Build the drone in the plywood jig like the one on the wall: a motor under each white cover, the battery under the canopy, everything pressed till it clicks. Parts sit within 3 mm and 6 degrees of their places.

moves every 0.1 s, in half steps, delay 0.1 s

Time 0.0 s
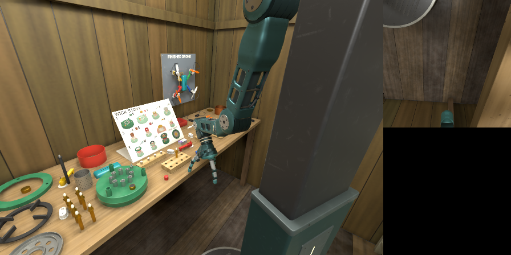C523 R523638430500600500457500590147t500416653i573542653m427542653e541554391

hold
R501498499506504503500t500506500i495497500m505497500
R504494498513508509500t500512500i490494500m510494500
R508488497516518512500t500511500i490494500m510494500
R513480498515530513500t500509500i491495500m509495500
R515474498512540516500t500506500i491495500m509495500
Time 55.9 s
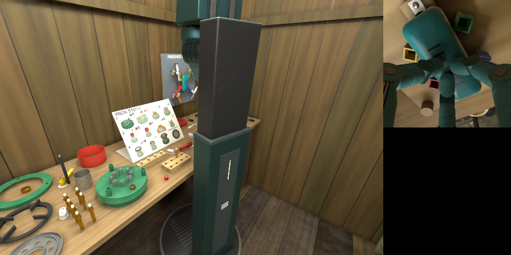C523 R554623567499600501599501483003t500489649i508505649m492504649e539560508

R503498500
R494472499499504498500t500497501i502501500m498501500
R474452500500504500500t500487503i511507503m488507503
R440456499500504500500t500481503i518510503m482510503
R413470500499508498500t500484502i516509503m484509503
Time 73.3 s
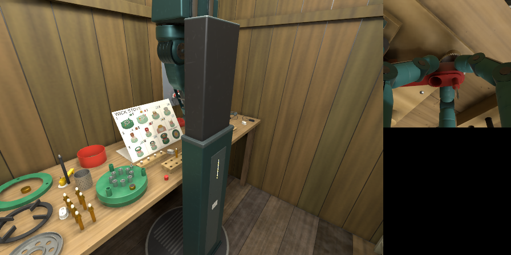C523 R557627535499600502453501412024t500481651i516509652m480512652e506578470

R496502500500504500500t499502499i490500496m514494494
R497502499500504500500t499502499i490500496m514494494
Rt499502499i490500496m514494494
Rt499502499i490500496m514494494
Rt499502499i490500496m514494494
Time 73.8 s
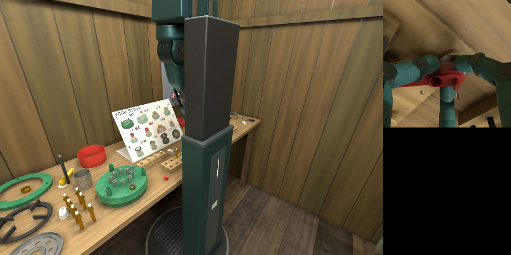C523 R557628534499600502451501413024t500481651i516509652m480512652e505578469

Rt499502499i490500496m514494494
R501502502t499502499i490500496m514494494
R501504502t499502500i491499497m513495495
Rt500501500i496500499m506498498
R498502501t500499500i500500499m500500501
Ri501500500m499500500
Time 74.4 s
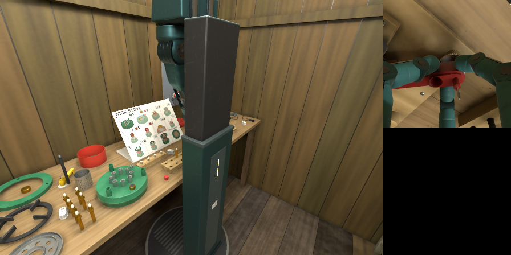C523 R557628535499600502451501413025t500481651i517510652m479512652e505578469

Rt500498500i501501500m499501500
Rt500497500i502501500m499501499
Rt500495500i503502500m497502499
Rt500493501i508505500m495503500
Rt500494501m496502500
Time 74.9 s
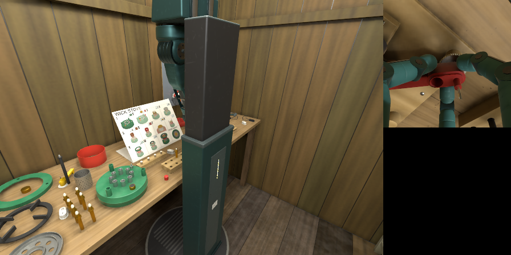C523 R557628535499600502451501413032t500476651i520511652m476514652e505578469

Rt500495501m499501500
hold
R500484500
R500462500
R499464518500490500500
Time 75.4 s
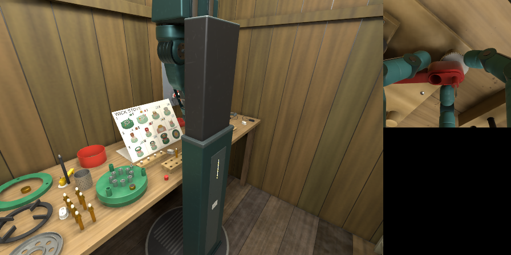C523 R557626535499600502451501413043t500470652i526515652m474515652e505578470

R494486542498478501500
R491500556497472499500
R493502560499470498500
R491500560499470498500t500504500i496498500m503498500
R491500556499470498500
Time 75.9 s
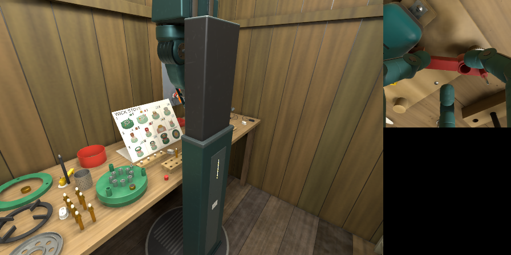C523 R555623547500600500472500404043t500470652i526515652m474515652e510573480

R493500540500478500500i496498500m503498500
Rt500503501i496498500m503498500
Rt500502501i496498500m503498500
Rt500502501i496498500m503498500
Rt500503500i496498500m503498500
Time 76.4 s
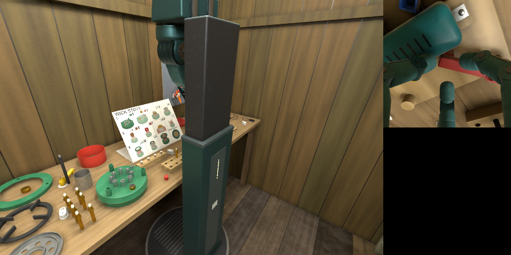C523 R554622554500600500484500401029t500478652i520512652m479512652e512570484

Rt500503500i496498500m503498500
Rt500503500i496498500m503498500
Rt500503500i496498500m503498500
Rt500503500i496498500m503498500
Rt500503500i496498500m503498500
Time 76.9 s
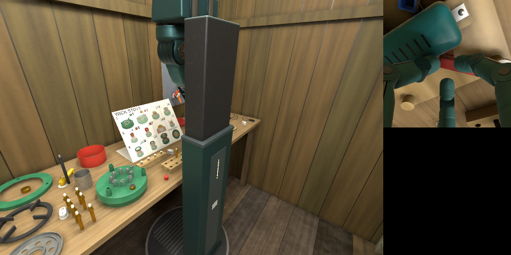C523 R554623554500600500484500401019t500483652i515508652m483510652e512570484

Rt500503501i496498500m503498501
Rt500503501i496498500m504498501
Rt500504500i497498500m504498500
Rt500504500m505497500
Rt500503499i496498498m505497498
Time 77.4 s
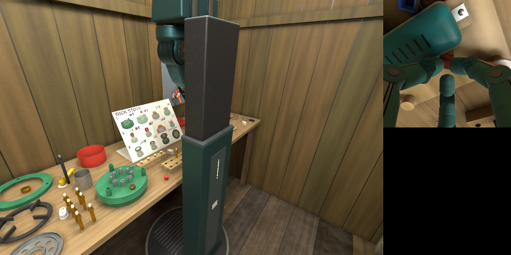C523 R554623554500600500484500401008t500488652i510505653m488507653e512570484

Rt500501500i499500500m501499500
Rt500504500i496498500m504497500
hold
Rt500505500i496498500m505497500
Rt500503499i496498498m504498498
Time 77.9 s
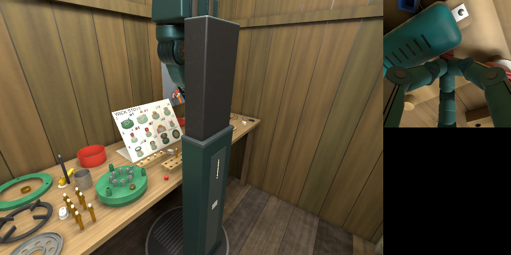C523 R554623554500600500484500401000t500492653i507504653m492504654e512570484

R500506500t500505497i494496496m506496496
R500514500t500505497i493496496m507496496
R500518500
R500520500t500505498
R499528498t500507497i491495496m508495496
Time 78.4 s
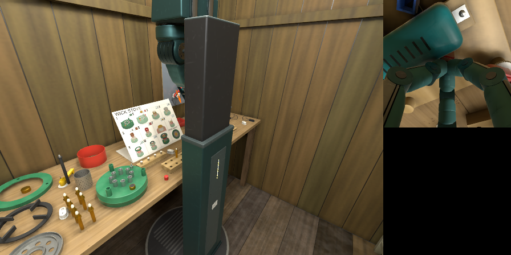C523 R554624554500600501484501401000t500492653i506504653m493504653e512570484

R500536500t500510495i487493493m512493493
R500538500t500511495m513492493
Rt500510495
hold
Ri487493493m513493493
hold
R500524500
R500508500
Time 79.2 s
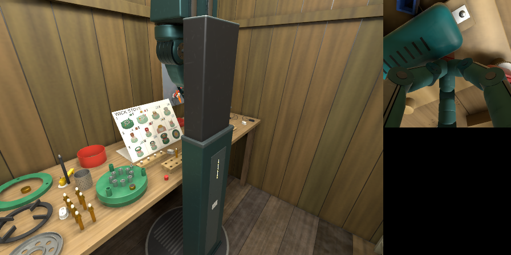C523 R554625554500600501484501401000t500493653i506503652m494504653e512570484

R494492502500498500500t500506496i492495494m508495494
R486478504501496497500t500494499i504502498m496502498
R478468505505492496500t500483500i515509500m486508500
R470466506507490495500t500481501i517510501m483510501
R455460513508484494500i514508501
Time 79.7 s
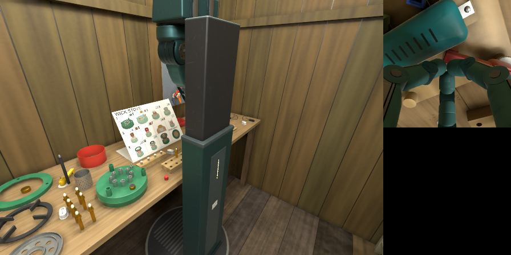C523 R551620555502600503488503401016t500482652i514508652m487508652e509572482

R441448519510478493500t500494500m493504500
R428442520512474493500
R421440519514472492500
R418440516515472494500
R416440512515472494500
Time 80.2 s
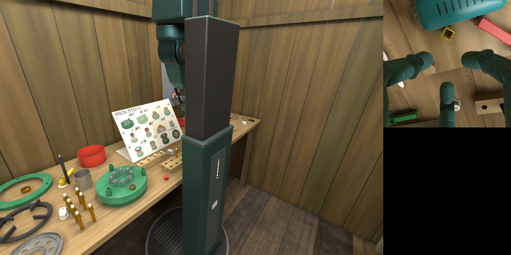C523 R533605560508599515511514402038t500473653i524514652m477514652e501576480

R417440509515472494500
R417442509513470495500
R415442506513470495500
R416442501515470494500
R416442497515470494500
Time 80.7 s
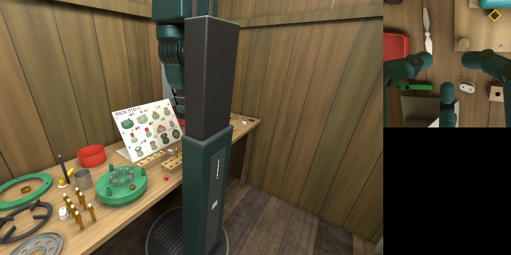C523 R510588563508595531539526412038t500473653i524514652m476514652e494577479

R415444495513470495500
R414446491514470496500
R414450491514470496500
R408456489511470495500
R406462488509470496500
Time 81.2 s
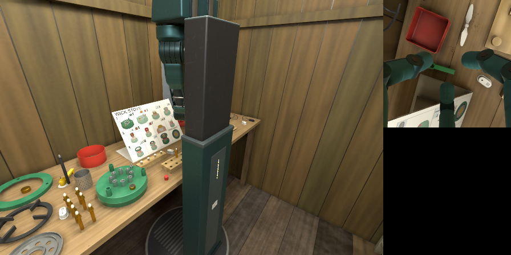C523 R486573561502589545563534430038t500473653i524514652m476514652e488577480

R414474487508472499500
R426482486506476499500
R438488487504480500500
R445492489504482500500
R445496489504482500500
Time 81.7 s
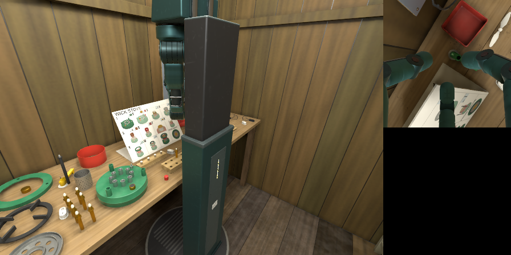C523 R464567558493586550578536449038t500473653i524514652m476514652e483577481

R442498486504482500500
R440498482503482501500
R439498480502482499500
R439500478504482498500
R438502477504480500500
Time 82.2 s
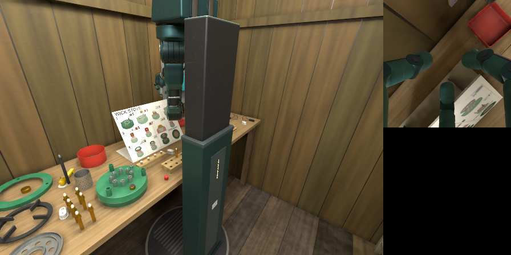C523 R448566553485585551586537465038t500473653i524514652m476514652e477578479

R436502473503480503500
R432500468503480503500
R428500463504478500500
R424502459504476500500
R423504452503474503500
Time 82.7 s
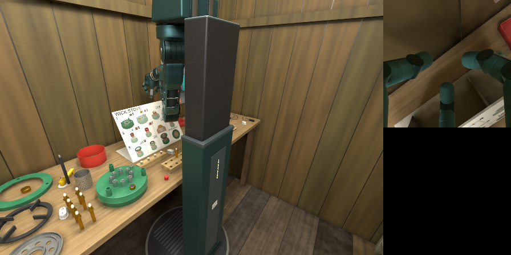C523 R428566545474582551591538484038t500473653i524514652m476514652e472579475

R424502450503474503500
R430502449503476501500
R438502452501480502500
R447502457501482502500
R454502459500482500500
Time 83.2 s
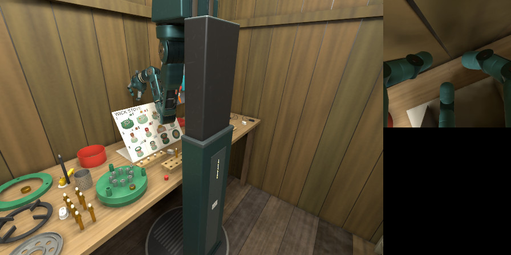C523 R409567531463581546592540504038t500473653i524514652m476514652e468579470

R456502458500482500500
R459500459500484500500
R460500458500484500500
R460500458498484501500
R461500456498484501500
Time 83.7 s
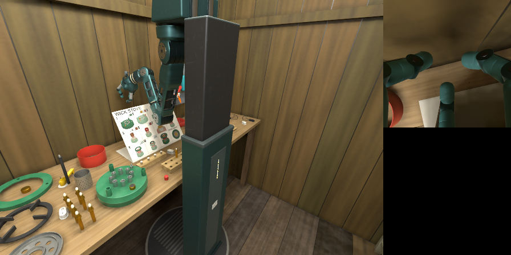C523 R397567519456581540590539519038t500473653i524514652m476514652e464579468

R462500451499484498500
R460500447499482498500
R459500444497482499500
R459502439497482497500
R460504437498480494500
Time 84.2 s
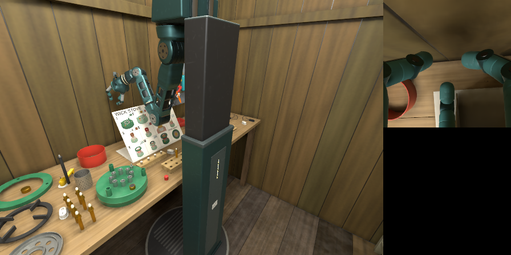C523 R386568505452582531586538533038t500473653i524514652m476514652e459579465

R462506436498478494500
R462508436498480494500
R465510439498482494500
R472510445498484496500
R478516453498484494500
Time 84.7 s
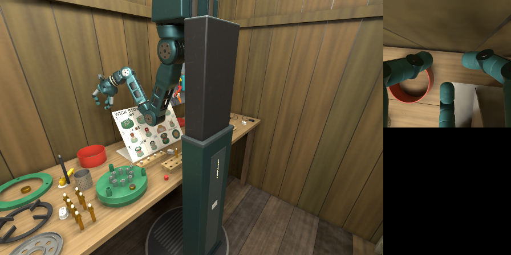C523 R375570487452585521581534548038t500473653i524514652m476514652e454578462

R478522459498486494500
R475530456497486493500
R472538449497482488500
R478530459498486490500
hold
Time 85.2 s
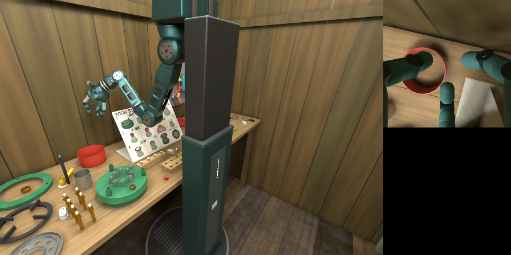C523 R369578474457589512576529559038t500473653i524514652m476514652e451577459

R499502498
hold
hold
hold
R485526470499490492500
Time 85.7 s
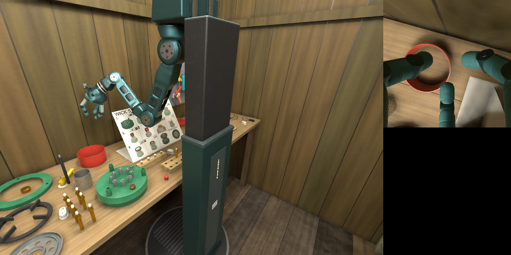C523 R368579473457590512575528559038t500473653i524514652m476514652e451577459

R470554439498480486500
R462564427498476481500
R466566425500474480500
R470566426500474480500
R473564427498476481500
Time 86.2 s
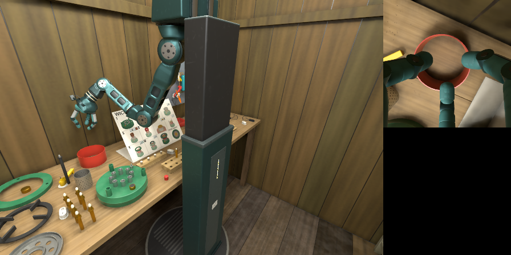C523 R361594456470595504566518573038t500473653i524514652m476514652e445575453

R477564425499476483500
R479564424499476483500
R481564425501478482500
R483564429501478482500
R484564437501480482500
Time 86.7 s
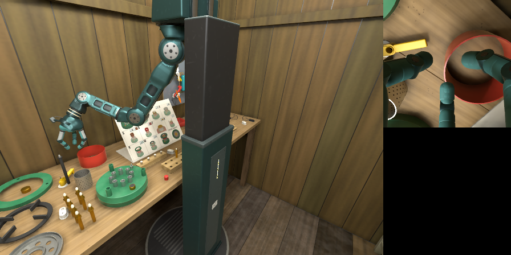C523 R355612435488599500550506586038t500473653i524514652m476514652e434569447

R487560449502482484500
R492550462501486487500
R493538475501492491500
R496520486498496496500
hold
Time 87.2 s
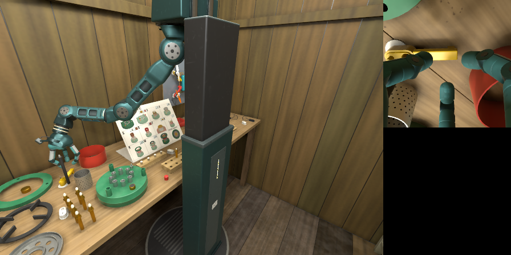C523 R353626424500600501539499592038t500473653i524514652m476514652e425561443

R501500502
hold
R501504502
R500514500
R500526500500498500500
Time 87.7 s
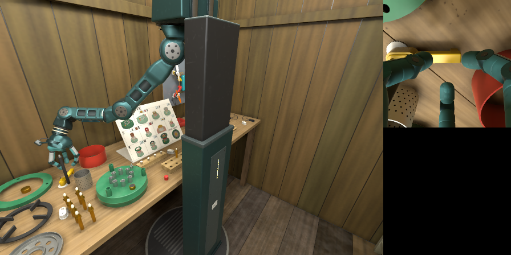C523 R353626424500600500539500592038t500473653i524514652m476514652e425561443

R500534500
R501538502501498502500
R498532501
R500524500500500500500
R500512500
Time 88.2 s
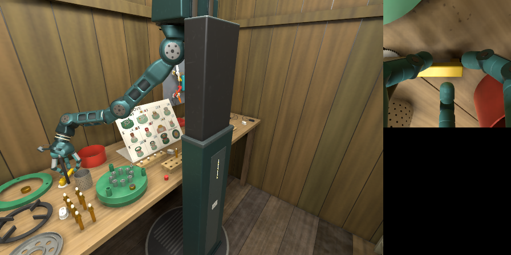C523 R352635424500600500538500593038t500473653i524514652m476514652e422558443

hold
hold
Rt500503500i498499500m502499500
Rt500505500i496498500m504498500
Rt500505500
Rt500505500i496498500m504498500
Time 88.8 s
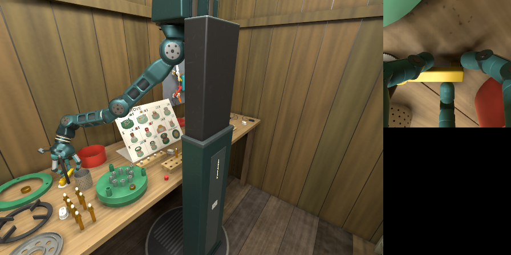C523 R352636424500600500538500593032t500476653i522512652m479512652e422558443

Rt500505500i496498500m504498500
Rt500505500i496498500m504498500
Rt500505500i496498500m504498500
Rt500500499i496498500m499500500
Ri495497500
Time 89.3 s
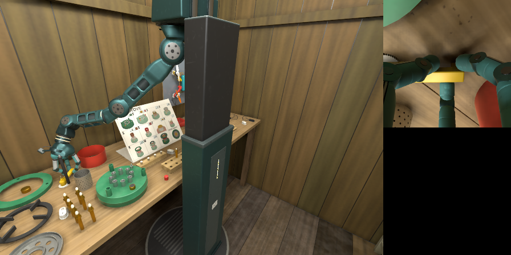C523 R352636424500600500538500593022t500482653i517510653m482510653e422558443

Ri495497500
Ri495497499
Rt500502500i497498498m504498498
Rt500506498i492496495m510494496
Rt500509496i488493492m515492493
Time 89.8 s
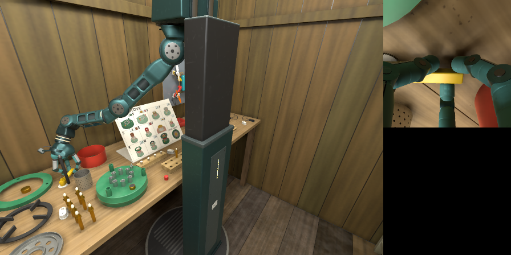C523 R352636424500600500538500593019t500482652i513507652m481511653e422558443

Rt500509496i488493493m515491493
hold
hold
R495500498
R488500497t500504498
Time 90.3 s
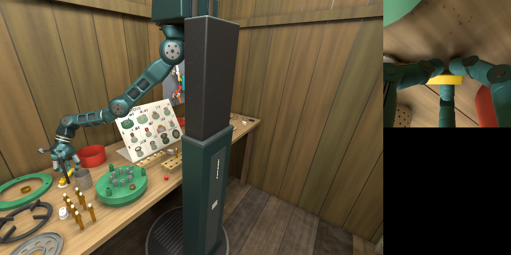C523 R352636424500600500538500593014t500487650i510506651m481511652e421557443

R482498494
R481498495
hold
hold
hold
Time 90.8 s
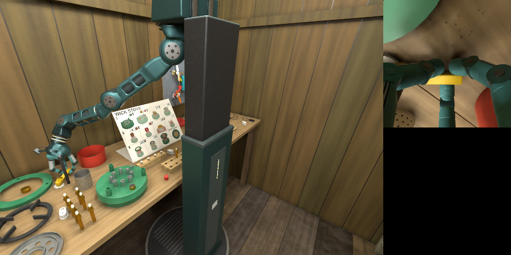C523 R349636423500600500538500593014t500488650i510506651m481511653e415550442

hold
R500488500
R497472499
R500450500
R501426502
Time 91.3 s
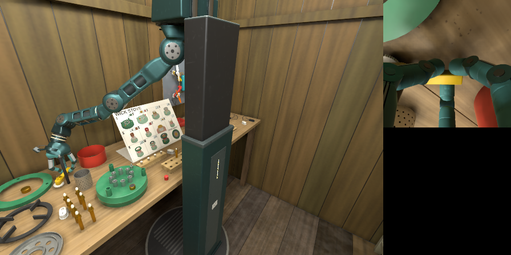C523 R348632423500600500538500593014t500488650i510506651m481511653e419555442

R501404502
R497388503
R496382506
R492378508500502500500
R491378510500504500500
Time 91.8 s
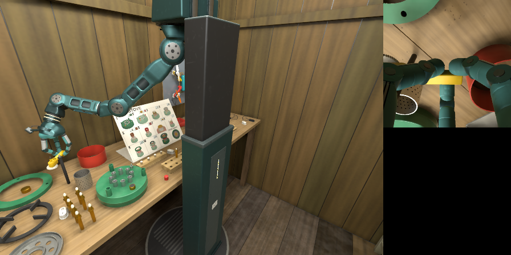C523 R348603424499600500538500593013t500488650i510506651m481511653e420556443

R490378513
R488380518501504497500
R487382525500506500500
R490386537497508514500
R500396550497510528500
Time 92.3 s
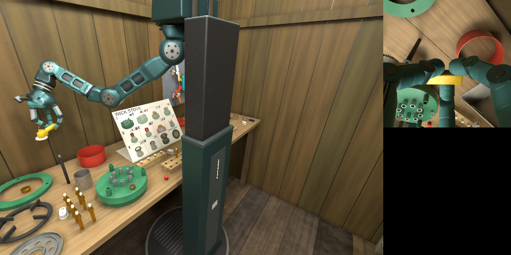C523 R345570429497600500542501591013t500488650i510506651m481511653e411545446

R527422564497512534500
R556448570498514536500
R580480566499514533500
R598512556500512526500
R603544543500510515500
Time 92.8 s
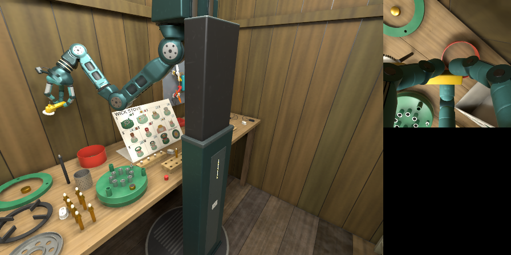C523 R357555446466594500550518585013t500488650i510506651m481511653e425561456

R597566533502510504500
R579586523501508487500
R563602515497506473500
R544610512498504464500
R527612508497502462500
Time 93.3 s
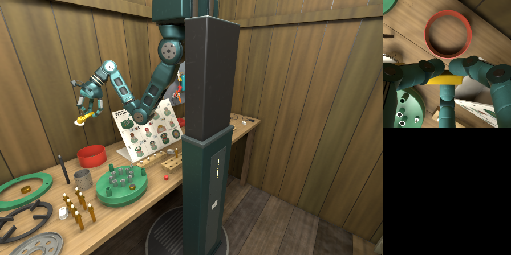C523 R380576453473596502557514581013t500488650i510506651m481511653e446575456

R517604504498500464500
R510590502498500470500
R504572500498500481500
R502556499
R501532502
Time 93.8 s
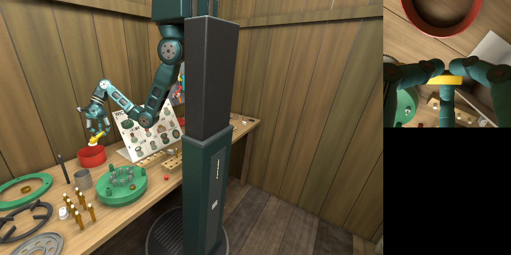C523 R384601454500600500559500580013t500488650i510506651m481511653e450577454

R501512502500500500500
R500500500
hold
hold
hold
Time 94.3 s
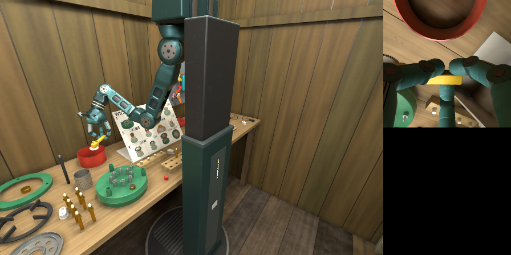C523 R384604455500600500560500580013t500488650i510506651m481511653e451578454

B498500500
B488500500
B473500501
B459500506
B450499509
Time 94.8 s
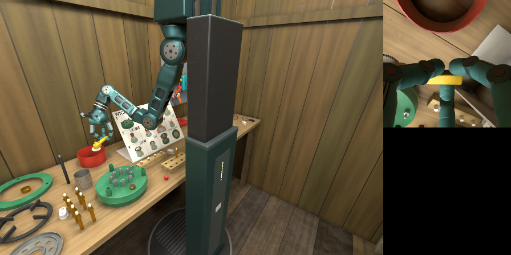C523 R391605450500600500560500580013t500488650i510506651m481511653e459578448

B445499509
B444499507
B449499505
B459498505
B472498504
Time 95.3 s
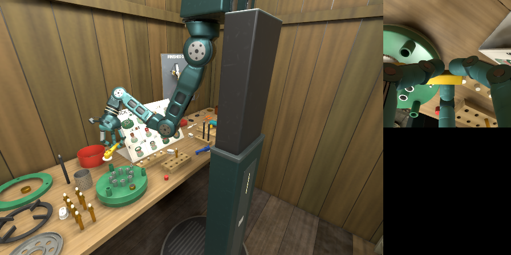C523 R414604429500600500559500581013t500488650i510506651m481511653e480578429

B487499501
hold
hold
hold
hold
